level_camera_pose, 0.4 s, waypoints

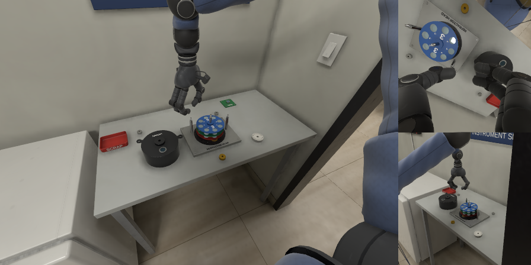R -39 369 543, 0 100 -1, -61 -1 -79, 35, tips 0 -29 158, 15 28 160, -15 28 160. Base. Head -13 43. Camera 570, 0 68 73, 100 0 0
R490592386500600499439499421035t500500500i500500500m500500500 B500500500 E500500

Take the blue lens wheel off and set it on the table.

R511596396501600499439500421035
